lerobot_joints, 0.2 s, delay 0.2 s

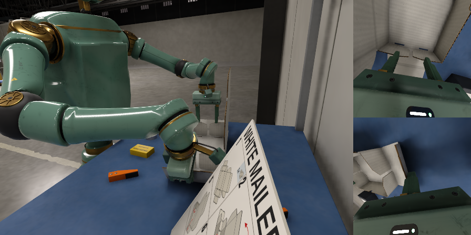R joints 58 43 -57 75 114 -93 46, 533 -248 56, -3 43 -90, 6 -90 -43, 0. L joints 66 25 -68 90 101 -119 11, 501 120 82, 0 0 -100, -100 -6 0, 65. Torso joints 319. Base. Camera 677 -672 377, -35 88 -33, 93 35 -6
{"right_j1.pos": 58.2, "right_j2.pos": 42.6, "right_j3.pos": -56.6, "right_j4.pos": 75.4, "right_j5.pos": 113.8, "right_j6.pos": -93.2, "right_j7.pos": 45.8, "right_grip.pos": 0, "left_j1.pos": 65.9, "left_j2.pos": 24.8, "left_j3.pos": -67.9, "left_j4.pos": 89.5, "left_j5.pos": 101.2, "left_j6.pos": -118.8, "left_j7.pos": 11.2, "left_grip.pos": 59, "t1.pos": 318.7, "forward.pos": 0.0, "left.pos": 0.0, "turn_left.pos": 0.0}

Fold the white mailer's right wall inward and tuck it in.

{"right_j1.pos": 54.7, "right_j2.pos": 40.1, "right_j3.pos": -53.4, "right_j4.pos": 70.2, "right_j5.pos": 118.5, "right_j6.pos": -90.1, "right_j7.pos": 38.0, "right_grip.pos": 0, "left_j1.pos": 65.1, "left_j2.pos": 24.7, "left_j3.pos": -67.8, "left_j4.pos": 88.9, "left_j5.pos": 100.3, "left_j6.pos": -118.0, "left_j7.pos": 10.2, "left_grip.pos": 59, "t1.pos": 318.1, "forward.pos": 0.0, "left.pos": 0.1, "turn_left.pos": 0.0}
